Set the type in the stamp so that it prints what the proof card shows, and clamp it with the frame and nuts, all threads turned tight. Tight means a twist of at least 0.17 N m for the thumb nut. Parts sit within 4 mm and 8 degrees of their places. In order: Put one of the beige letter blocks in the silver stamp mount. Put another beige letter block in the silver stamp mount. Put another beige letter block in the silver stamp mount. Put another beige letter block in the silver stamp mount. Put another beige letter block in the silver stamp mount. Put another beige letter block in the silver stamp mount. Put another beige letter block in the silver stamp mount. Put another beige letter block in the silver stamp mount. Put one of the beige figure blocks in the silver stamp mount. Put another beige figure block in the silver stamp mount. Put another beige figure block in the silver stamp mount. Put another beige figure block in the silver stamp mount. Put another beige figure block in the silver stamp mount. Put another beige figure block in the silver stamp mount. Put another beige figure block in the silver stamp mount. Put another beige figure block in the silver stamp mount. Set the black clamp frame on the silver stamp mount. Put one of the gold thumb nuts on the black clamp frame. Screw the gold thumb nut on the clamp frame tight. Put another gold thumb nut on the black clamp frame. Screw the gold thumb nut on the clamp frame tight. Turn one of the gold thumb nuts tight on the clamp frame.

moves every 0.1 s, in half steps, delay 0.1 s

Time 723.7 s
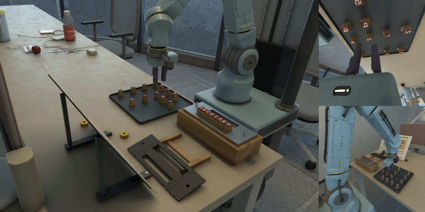C529 R497603465500600500420500440025e547492489

R499540504
R501520499
hold
R500500500
hold
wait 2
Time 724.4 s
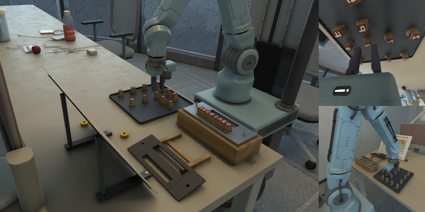C529 R497608465500600500420500441025e543494487

hold
R501510501
R503520503
R501526501
R501524501
R501518501
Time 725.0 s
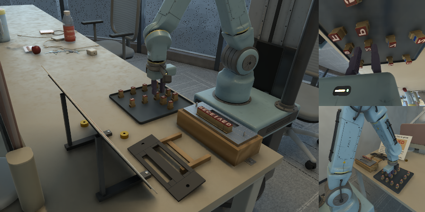C529 R497613465500600500420500441025e540496486

R501514501
hold
hold
hold
R500500500500500500482
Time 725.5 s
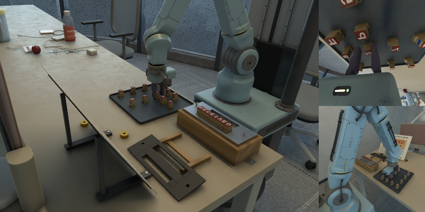C529 R498615466500600500420500441025e539496485

hold
hold
hold
hold
hold
